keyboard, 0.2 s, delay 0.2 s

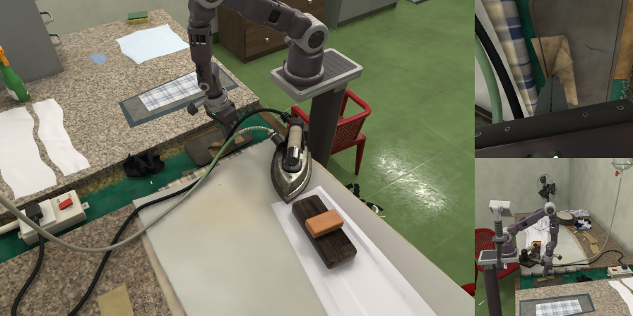R -41 817 849, 20 98 -5, -61 16 78, 0. Camera 819, -2 73 69, 100 2 0

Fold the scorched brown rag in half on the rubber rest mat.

> a1
